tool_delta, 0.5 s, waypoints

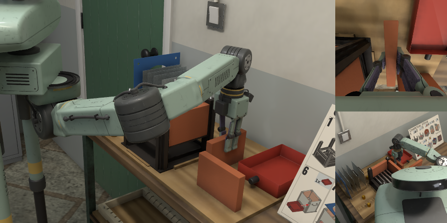R 189 509 993, 0 100 0, 63 0 -78, 22. Base. Camera 600, 1 39 92, 100 -4 0

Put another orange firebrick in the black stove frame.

R450465335498510507478 B500500500
